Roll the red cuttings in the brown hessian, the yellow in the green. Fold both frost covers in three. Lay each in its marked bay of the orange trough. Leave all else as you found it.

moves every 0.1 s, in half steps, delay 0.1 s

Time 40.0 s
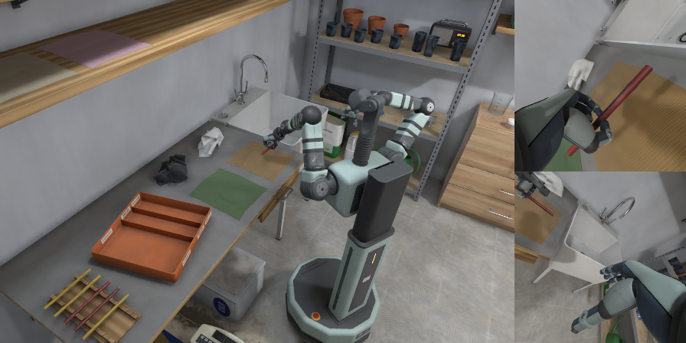C539 R626735651500600500449500586081t513490603i518589604m503590605r489590602e701696623 L526773645500600500585500447003t515473590i516452591m505462554r492464548e562686575

hold
hold
hold
hold
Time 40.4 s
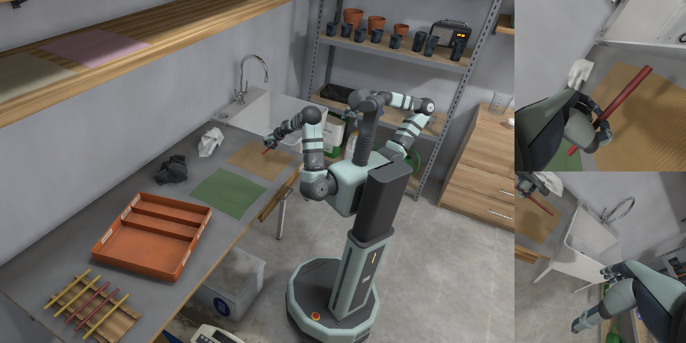C539 R627735651500600500449500586081t513490603i518589604m503590605r489590602e702696623 L526773645500600500585500447003t515473590i516452591m505462554r492464548e562686575

hold
L499510496
L499520493
L494534491500498500500
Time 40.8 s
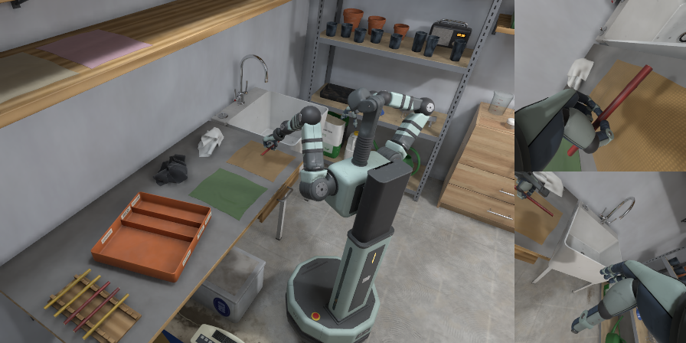C539 R626735651500600500449500586081t513490603i518589604m503590605r489590602e702696623 L526775645500600500585500447003t515473590i516452591m505462554r492464548e562686575

L492544491
L492548489
L492548489501498499500
L492548489
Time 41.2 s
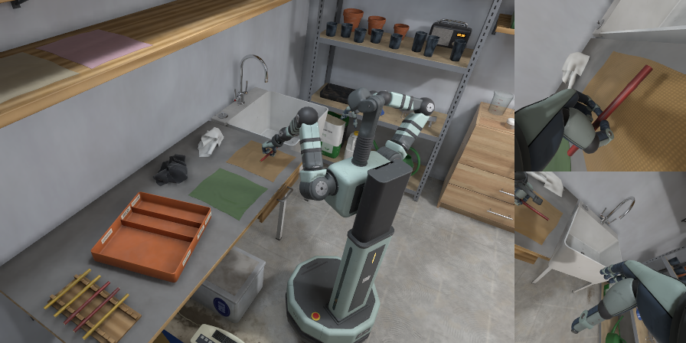C539 R626735651500600500449500586081t513490603i518589604m503590605r489590602e702696623 L524784643500600499585500448003t515473590i516452591m505462554r492464548e560689579

L492546489
L494536491501498501500
L496526493
L497514494
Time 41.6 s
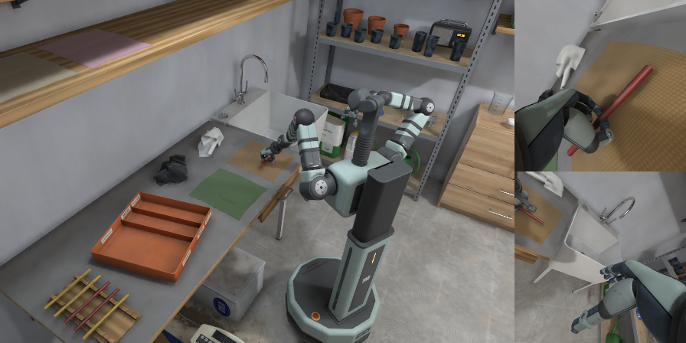C539 R626735651500600500449500586081t513490603i518589604m503590605r489590602e702696623 L523794642500600500586500449003t515473590i516452591m505462554r492464548e558694583

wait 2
L500498497
hold
L500502497
L500506497
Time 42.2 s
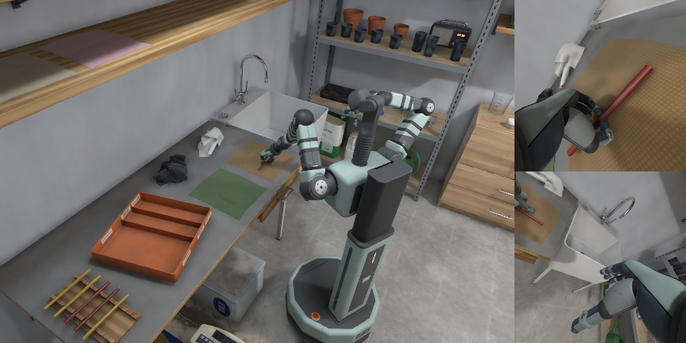C539 R626735651500600500449500586081t513490603i518589604m503590605r489590602e702696623 L523795642500600500586501449003t515473590i516452591m505462554r492464548e557695584

L500508497
L499506499
L499506499
L500498497
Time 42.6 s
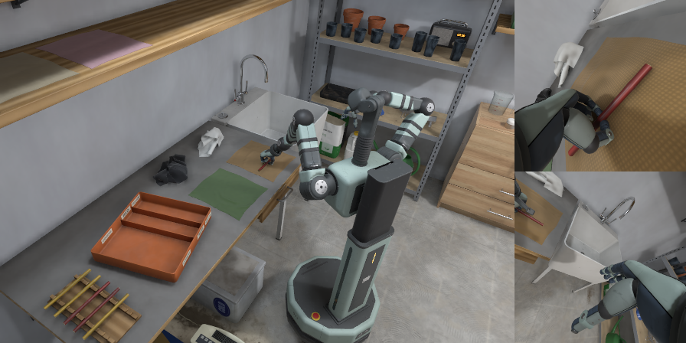C539 R626735651500600500449500586081t513490603i518589604m503590605r489590602e702696623 L523796642499600500586501449003t515473590i516452590m505462554r492464548e557696585

hold
hold
hold
hold
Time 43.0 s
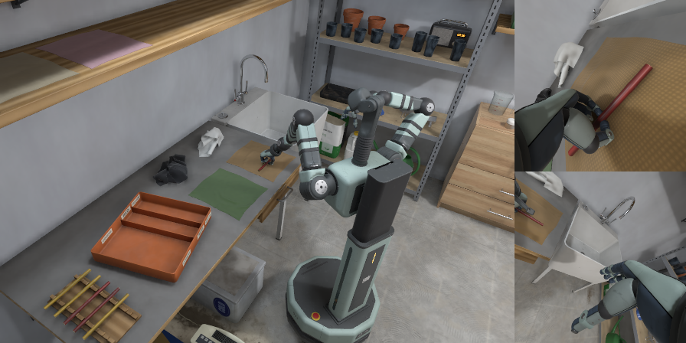C539 R626735651500600500449500586081t513490603i518589604m503590605r489590602e702696623 L523796641500600500586501449003t515473590i516452590m505462554r492464548e557696585

hold
Li500502499r500500501
L499498499t499500500i499498500m500501503r500501503
Lt500504501i499492501m500500505r500501504
Lt500506502i499491501m500500505r500501505
L500498497t500506501i499492501m500500505r500501505
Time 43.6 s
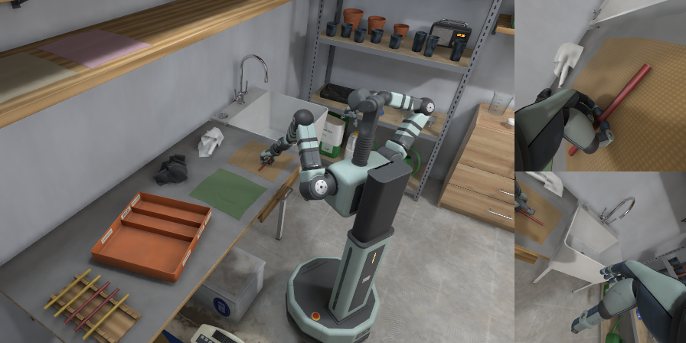C539 R626735651500600500449500586081t513490603i518589604m503590605r489590602e702696623 L523796642500600500586501449007t514475590i515448591m505463558r492465551e557696585

Lm500501504
Lt500502499i500498500
Lr500500501
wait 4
L500486497
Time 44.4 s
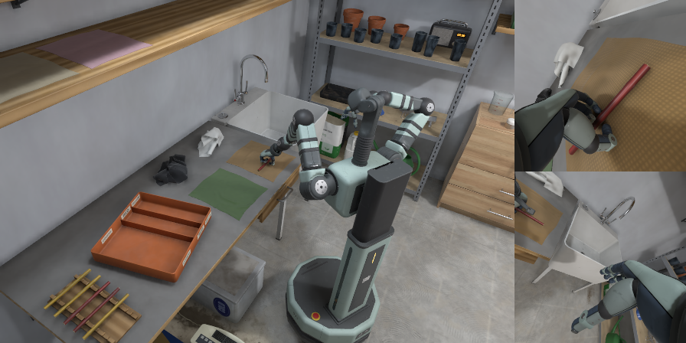C539 R626735651500600500449500586081t513490603i518589604m503590605r489590602e702696623 L523796642500600500586501449014t514480590i514442591m505464562r492466555e557695585

L499468499
L497450497i500501500
L497440494
L493436490
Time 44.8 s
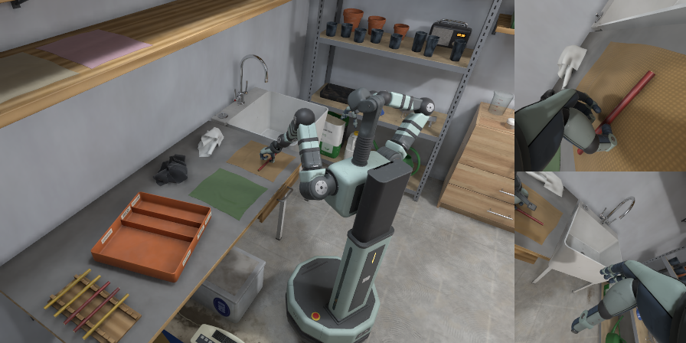C539 R626735651500600500449500586081t513490603i518589604m503590605r489590602e702696623 L523790642499600500586501449014t514480590i514442591m505464562r492466555e558692582

L489436486
L483436480
L483442477
L485454479
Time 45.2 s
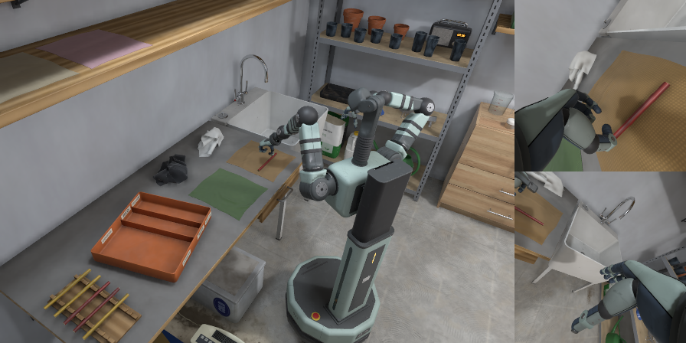C539 R626735651500600500449500586081t513490603i518589604m503590605r489590602e702696623 L521776639500600501586501449014t514480590i515443591m505464562r492466555e559685573

L488468481
L493482490
hold
hold
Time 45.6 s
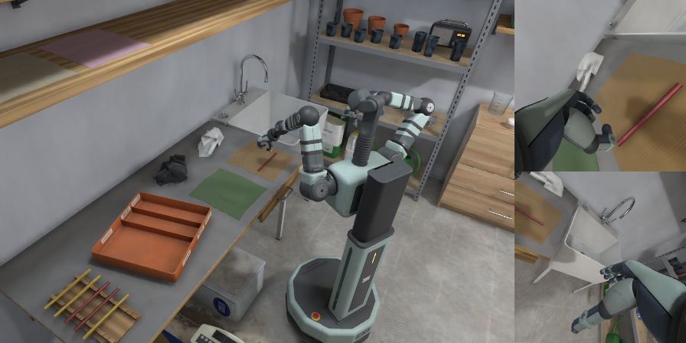C539 R626735651500600500449500586081t513490603i518589604m503590605r489590602e702696623 L518769635500600501586500449014t514480590i515443591m505464562r492466555e559682567

L500500497
hold
B501507505
B502518515
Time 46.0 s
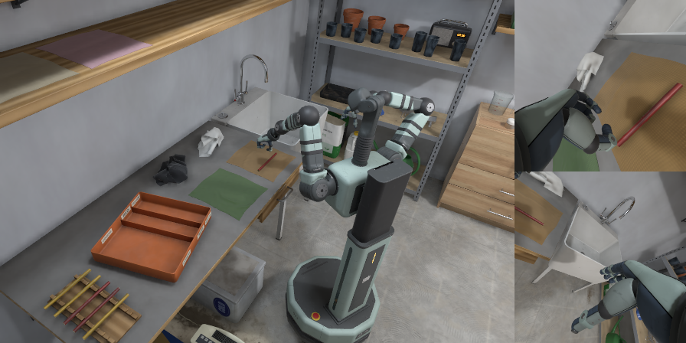C539 R626735651500600500449500586081t513490603i518589604m503590605r489590602e702696623 L518769635500600500586500449014t514480590i515443591m505464562r492466555e559681567

B504531525
B505543534
B505552541
B505559547
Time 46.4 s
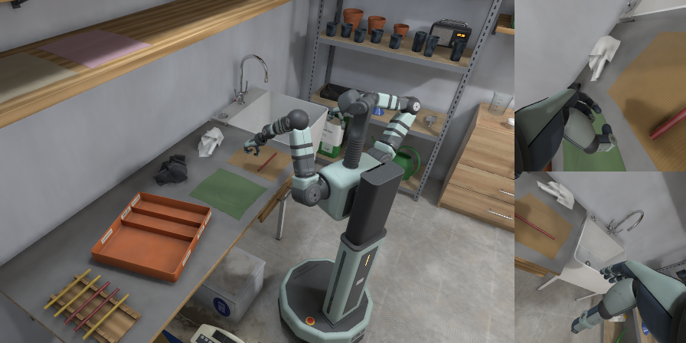C539 R604735645500600500442500582081t513490603i518589604m503590605r489590602e684696623 L497769620500600500590500457014t514480590i515443591m505464562r492466555e546682557

B506562550
L504496499500500500500 B506563550
L501498499 B505560549
B505556545
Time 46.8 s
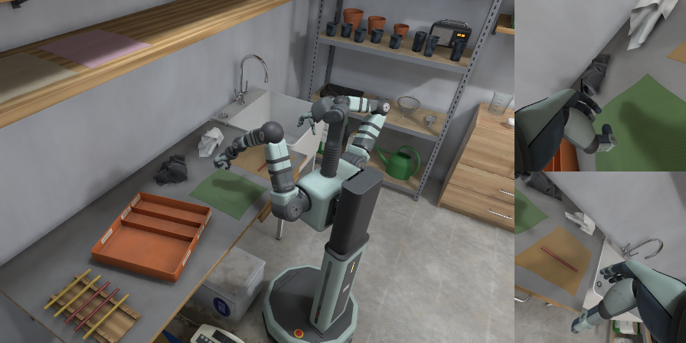C539 R565735628500600500431500572081t513490603i518589604m503590605r489590602e649696619 L463769588500600500596500471014t514480590i515443591m505464562r492466555e521681534

B505549539
B504539531
B503527522
B502514512
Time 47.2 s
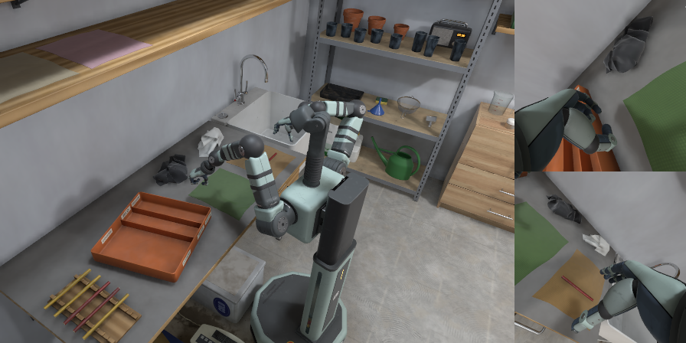C539 R537735611500600500423500564081t513490603i518589604m503590605r489590602e621696612 L441769560500600501598500481014t514480590i515443591m505464562r492466555e504681512

hold
hold
hold
hold
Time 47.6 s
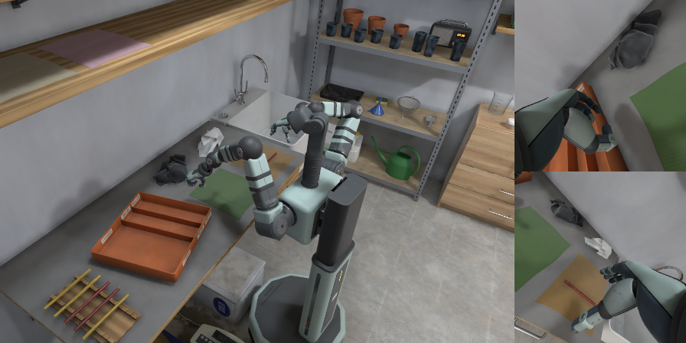C539 R536735611500600500422500563081t513490603i518589604m503590605r489590602e616697611 L440768559500600500598500482014t514480590i515443591m505464562r492466555e502681508

hold
hold
hold
hold
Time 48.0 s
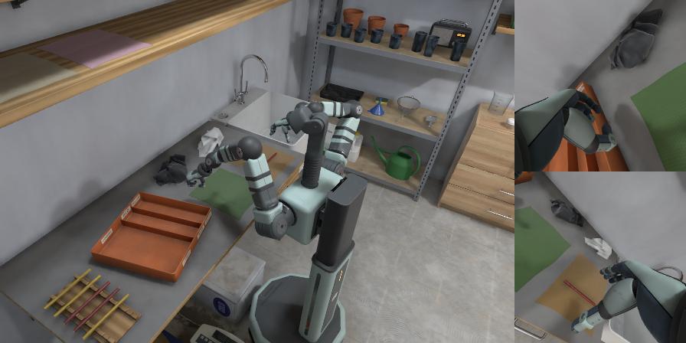C539 R535735610500600500422500563081t513490603i518589604m503590605r489590602e616696611 L439769558500600500598500483014t514480590i515443591m505464562r492466555e501682508

hold
Le510500510
Le522502517
L499498493e524502516
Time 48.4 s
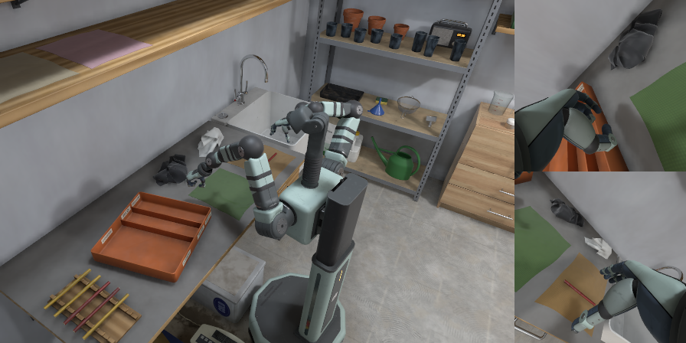C539 R535735610500600500422500563081t513490603i518589604m503590605r489590602e616696611 L439769558500600500598500482014t514480590i515443591m505464562r492466555e502681509

L498496477500502500500e507494493
L495492457500504503500e498486472
L493490435499506504500
L490488418497508503500
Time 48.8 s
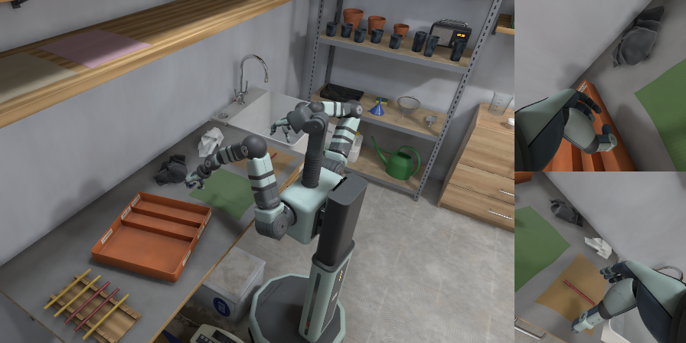C539 R535735611500600500422500563081t513490603i518589604m503590605r489590602e616696611 L439768552498600500598501480014t514480590i515443591m505464562r492466555e505680508

L489488411497510503500
L486488411497510506500
L486492419497508506500e524490479
L488494431e556500543
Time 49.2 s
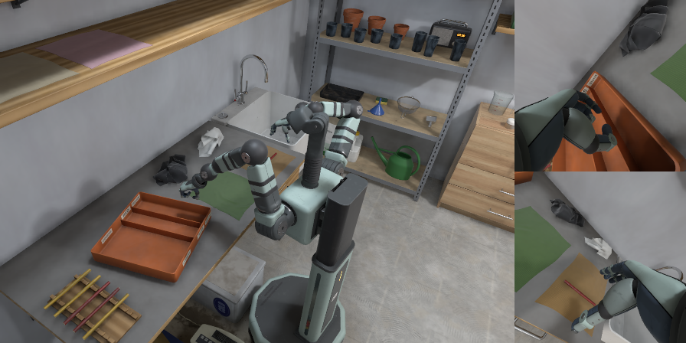C539 R535735610500600500422500563081t513490603i518589604m503590605r489590602e616696611 L435766534495600498596504473014t514480590i515443591m505464562r492466555e505676494

L490490435497504503500e552504553
L487486429499506504500t500499500e521502522
L482490415499508504500e499498493
L477494405499508504500e483496477
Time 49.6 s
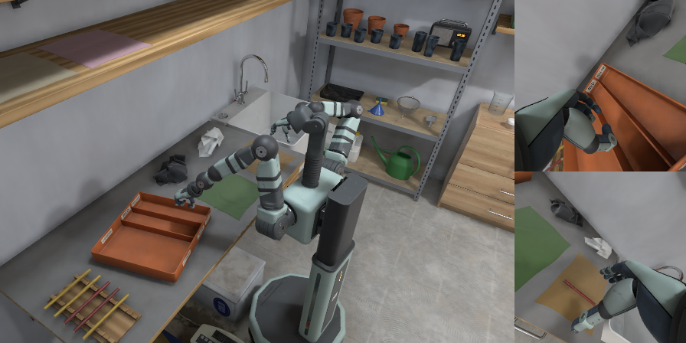C539 R536735611500600500422500563081t513490603i518589604m503590605r489590602e616696611 L432764518492600496595506469013t514479590i515443591m505464562r492466555e514676501

L476496403497508503500e475496466
L475496408497508503500e471498470
L474496411497506503500e465504484
L472494410497506506500e458508494
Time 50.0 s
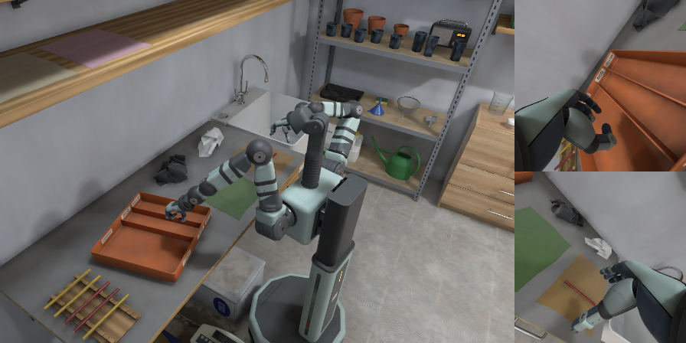C539 R535735610500600500422500563081t513490603i518589604m503590605r489590602e616696611 L427764498489599494593508463013t514479590i515443591m505464562r492466555e510675494

L470496412497506506500e449512496
L469496410497506503500e442516492
L466496410497506503500e435522488
L466498410497506503500e437522472
